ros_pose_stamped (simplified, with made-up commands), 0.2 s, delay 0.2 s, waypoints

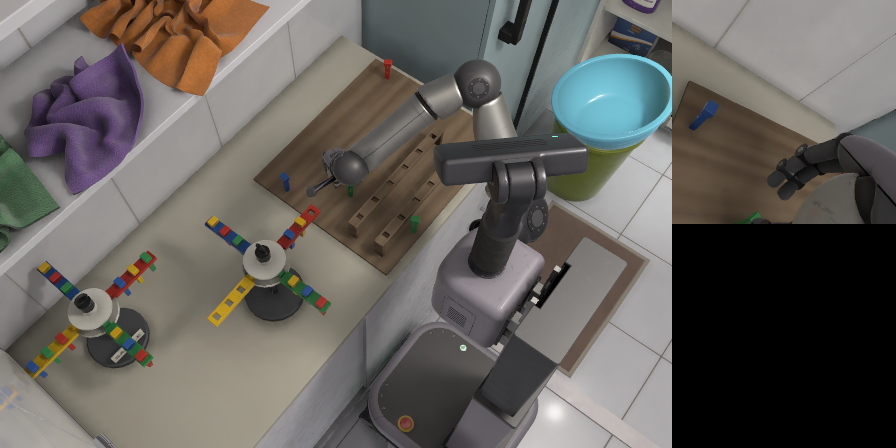R 467 -52 959, 0 1 -100, 82 -57 0, 25, tips 13 21 104, 20 59 105, 5 59 105, -8 34 56. Base. Camera -103 554 2282, 33 -34 -88, -77 -63 -4
pose: {position: {x: 0.4673, y: -0.0516, z: 0.9592}, orientation: {x: -0.885, y: -0.465, z: -0.003, w: 0.004}}
gripper: {position: 0.0252}
thumb: {thumb_x: 0.0128, thumb_y: 0.0208, thumb_z: 0.1040}
index: {index_x: 0.0200, index_y: 0.0586, index_z: 0.1049}
middle: {middle_x: 0.0055, middle_y: 0.0587, middle_z: 0.1049}
ring: {ring_x: -0.0082, ring_y: 0.0337, ring_z: 0.0556}
base: {forward: 0.0000, left: 0.0000, turn_left: 0.000}

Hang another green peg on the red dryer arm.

pose: {position: {x: 0.4722, y: -0.1142, z: 0.8853}, orientation: {x: -0.944, y: -0.330, z: 0.000, w: 0.001}}
gripper: {position: 0.0255}
thumb: {thumb_x: 0.0129, thumb_y: 0.0209, thumb_z: 0.1041}
index: {index_x: 0.0200, index_y: 0.0588, index_z: 0.1050}
middle: {middle_x: 0.0054, middle_y: 0.0582, middle_z: 0.1050}
ring: {ring_x: -0.0082, ring_y: 0.0340, ring_z: 0.0558}
base: {forward: 0.0000, left: 0.0004, turn_left: 0.000}
